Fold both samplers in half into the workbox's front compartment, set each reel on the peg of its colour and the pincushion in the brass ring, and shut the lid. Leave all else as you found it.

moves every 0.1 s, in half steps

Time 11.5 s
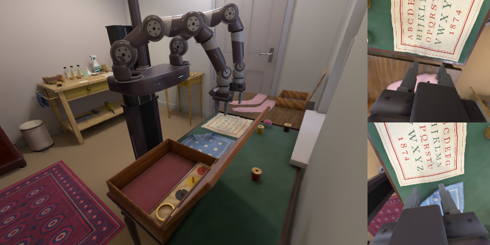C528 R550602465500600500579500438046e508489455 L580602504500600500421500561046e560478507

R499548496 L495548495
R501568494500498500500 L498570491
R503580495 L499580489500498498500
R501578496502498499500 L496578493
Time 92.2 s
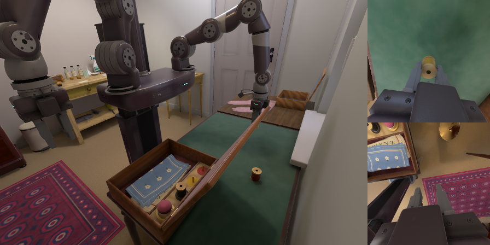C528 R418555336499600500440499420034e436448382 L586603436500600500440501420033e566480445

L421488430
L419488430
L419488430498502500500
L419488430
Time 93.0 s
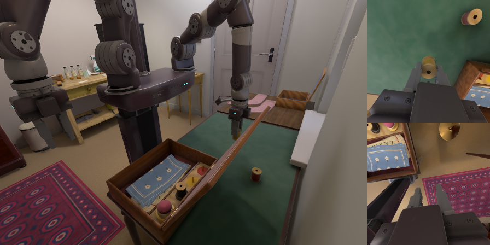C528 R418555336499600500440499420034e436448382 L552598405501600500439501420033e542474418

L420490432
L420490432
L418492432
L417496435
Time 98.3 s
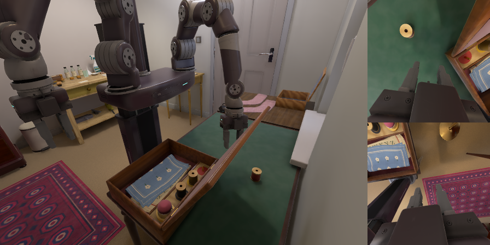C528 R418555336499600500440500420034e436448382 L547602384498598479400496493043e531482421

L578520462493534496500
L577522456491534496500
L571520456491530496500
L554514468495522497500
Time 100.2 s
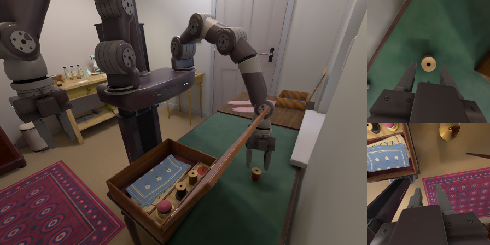C528 R418555336499600500440500420034e436448382 L565618369493596474402499521054e544507417

L496530491
L499516498
hold
L500498502
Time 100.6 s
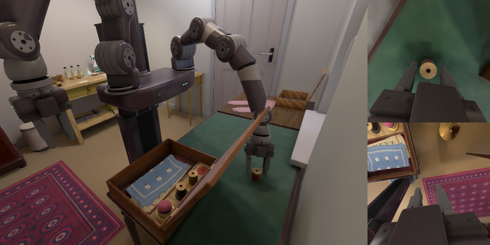C528 R418555336499600500440500420034e436448382 L565622368493596473402499521054e544512416

hold
L500498502500500498460
L500498502500500500460
L500498502498500500460
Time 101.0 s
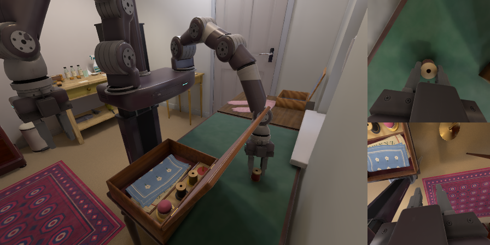C528 R418555336499600500440500420034e436448382 L565622368494596473402499521033e544512416

L500498502498500500490
L500498502500500500490
L499498504500500500490
hold
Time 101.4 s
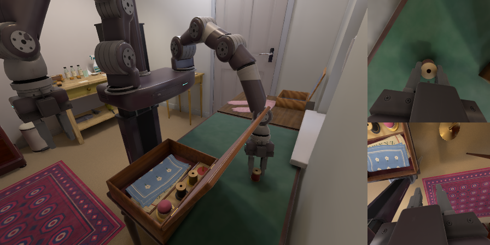C528 R418555336499600500440500420034e436448382 L565622368494596473402500521033e544512417

L500498502
hold
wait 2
L497476514
Re500502500 L489450526e500440508
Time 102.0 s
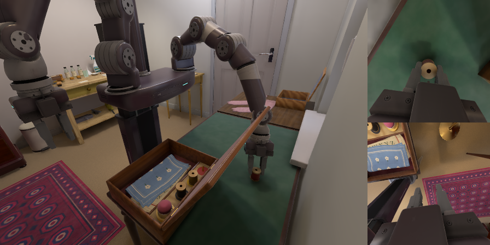C528 R419555336499600500440500420034e436448382 L565620369494596473402500521033e543509417

L478430538
L470422546502498500500
L466436543506486501500
L464460534508474502500
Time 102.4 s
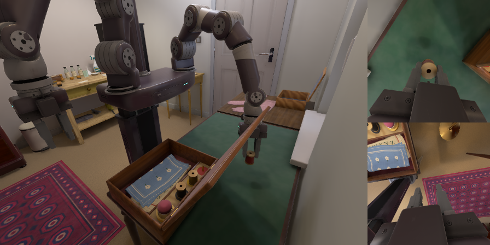C528 R418555336499600500440500420034e436448382 L560607376495596473402501518033e540492421

L461472531508466502500
L459478531508464502500
L457480530508466502500
L456480528508466500500
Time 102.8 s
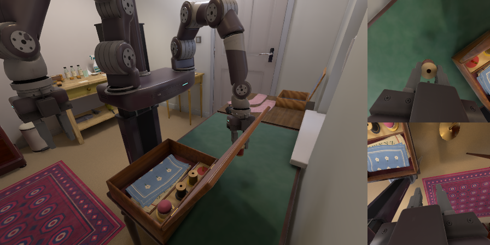C528 R418555336499600500440500420034e436448382 L550601383501598479401499490033e534482420

L455484523508466500500
L452488519508464502500
L451490512508464502500
L451494506504466501500
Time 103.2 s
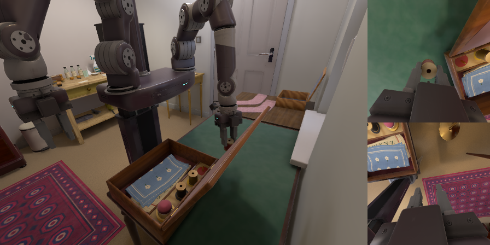C528 R418555336499600500440499420034e436448382 L540598387505599485407500463033e528475413

L447498497499466498500
L442498485493466494500
L438504476491466494500
L439508464491466494500
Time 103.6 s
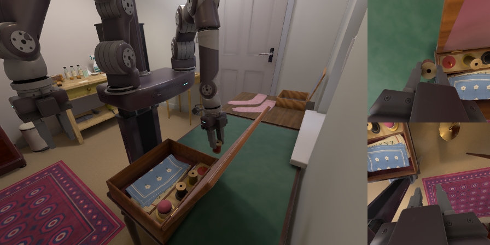C528 R418555336499600500440499420034e436448382 L527599383513598485420501440033e516475408

L443510458491468494500
L446510461491470494500
L458508471493476496500
L472504480494484499500
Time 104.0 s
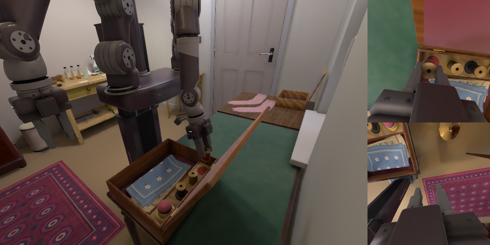C528 R418555336499600500440500420034e436448382 L515601375521596484436501423033e503479402

L486500490
hold
hold
hold
hold
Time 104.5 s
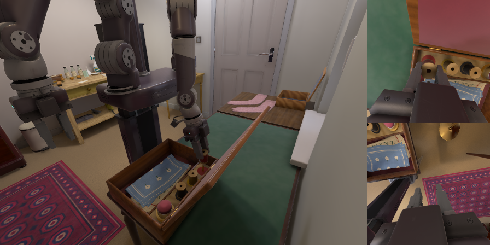C528 R418555336499600500440500420034e436448382 L513601374521596483438500422033e501480402

L498514501
L494528500
L496530499
L500526500
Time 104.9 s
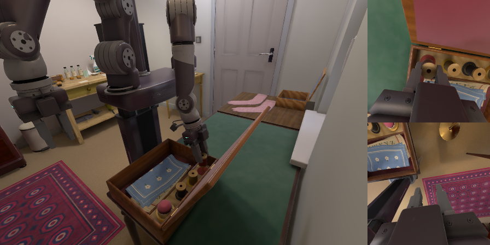C528 R418555336499600500440500420034e436448382 L513606373521596483438500422033e500484400

L500524502
L499524504
L500526502
L501526502
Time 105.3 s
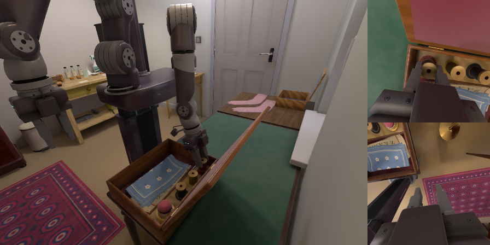C528 R418555336499600500440500420034e436448382 L513612373521596483438500422033e500490399

L501516502
hold
L500500502
hold
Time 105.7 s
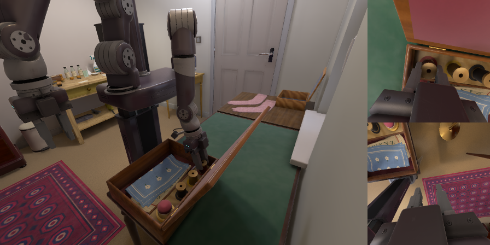C528 R418555336499600500440500420034e436448382 L513614373521596483438500422033e500492398

R504498501500502500526e497496495 L500500502500500500510
R516494496500508498500
R530490489501516496500 L500496502
R546486483500524494500 L500476502
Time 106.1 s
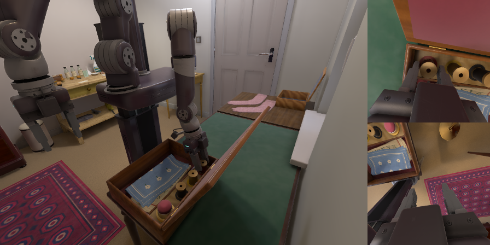C528 R422554335501600500435501424060e436447381 L512614373521596483438500422043e500492398

R557482478500532492500 L499452506
R562480477500534492500 L497432512
R564480475500534492500 L499420520
R562482477501534490500 L512440549505498505500
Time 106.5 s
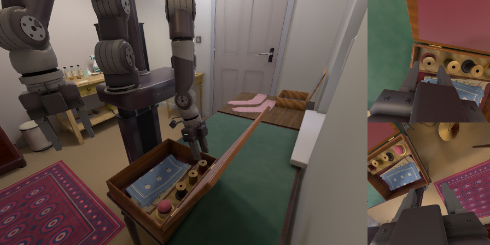C528 R435550329506600500418505442060e439446380 L512601375521596482438500422043e500479402

R562482475501534490500 L530470576512498511500
R565480473501534490500 L549490583513498514500
R565480473501536490500 L563498578511498515500
R564480475501536490500 L570502574511498515500
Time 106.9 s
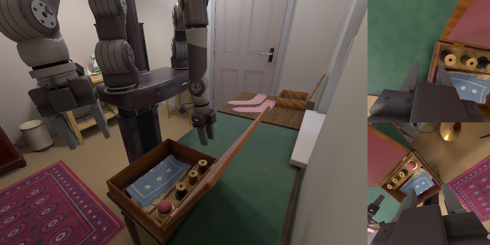C528 R449546323513599498407511466060e442446378 L522596391512599490439499421043e512472410

R562482475501534490500 L573502570511498513500
R561484472501534490500 L570502564512498511500
R563484473499534489500 L566500558510498511500
R563486473498534491500 L550502548508498508500
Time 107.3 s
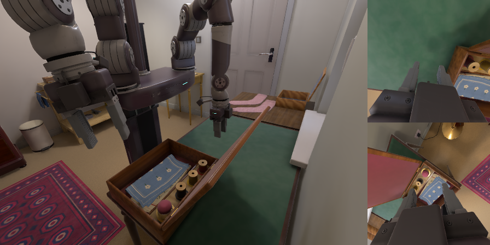C528 R461543318518598496402517488060e445446375 L535596403504600497439499420043e531471415

R563486473500534492500 L530504537507500504500
R568488470501536490500 L515502522504500501500
R570492468499536489500 L504500509
R570494468499534489500
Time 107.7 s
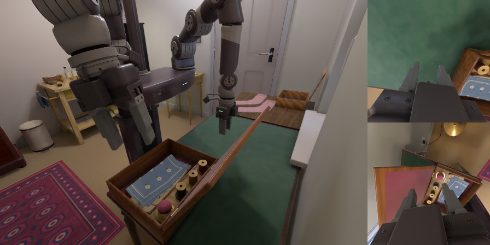C528 R478541310523597490404524517060e449447372 L541597409500600500440500420043e537471416

R574496468501534490500
R575498466501534490500
R575500466498534491500
R574502468498534491500
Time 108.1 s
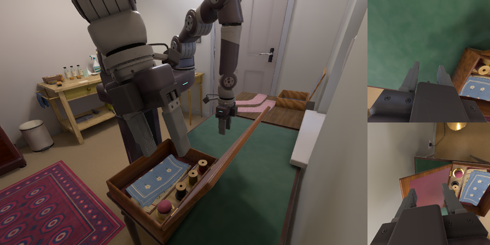C528 R492541304525596485412529538060e456449366 L541597409500600500440500420043e536471416

R568500470499532489500
R551500478500524492500
R535498486499516496500
R516498494499508498500
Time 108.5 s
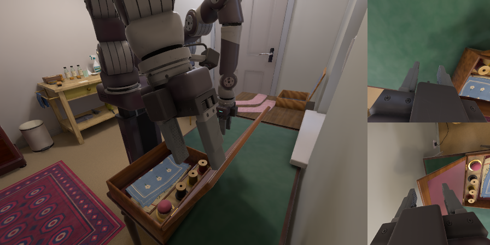C528 R506542297526594480424533557060e462452362 L541597409501600500440500420043e536471416

R504498499
hold
hold
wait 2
R501496504
